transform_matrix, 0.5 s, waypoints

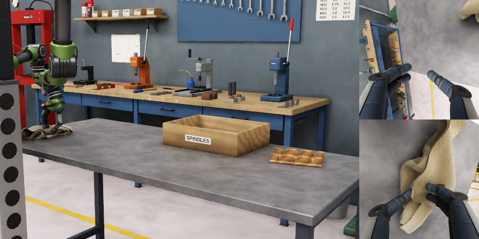R 268 135 51, -7 31 -95, -20 93 32, 26, tips 0 -22 145, 12 21 146, -12 21 147. L 434 278 191, 65 -17 -74, -72 19 -67, 32, tips 0 25 145, 12 -24 147, -12 -24 146. Base. Camera -1070 -1598 458, 80 58 -17, 59 -81 0
right matrix: -0.978 -0.196 -0.069 0.268 -0.207 0.926 0.315 0.135 0.002 0.322 -0.947 0.051; gripper: 0.026; thumb: 0.000 -0.022 0.145; index: 0.012 0.021 0.146; middle: -0.012 0.021 0.147
left matrix: -0.257 -0.717 0.648 0.434 -0.966 0.189 -0.174 0.278 0.002 -0.671 -0.741 0.191; gripper: 0.032; thumb: 0.000 0.025 0.145; index: 0.012 -0.024 0.147; middle: -0.012 -0.024 0.146
base: 0.000 0.000 0.000

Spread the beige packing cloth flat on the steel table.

right matrix: -0.978 -0.198 -0.062 0.268 -0.207 0.935 0.287 0.134 0.001 0.294 -0.956 0.048; middle: -0.012 0.021 0.146
left matrix: -0.257 -0.717 0.649 0.434 -0.966 0.189 -0.173 0.278 0.002 -0.671 -0.741 0.191; thumb: 0.000 0.025 0.146
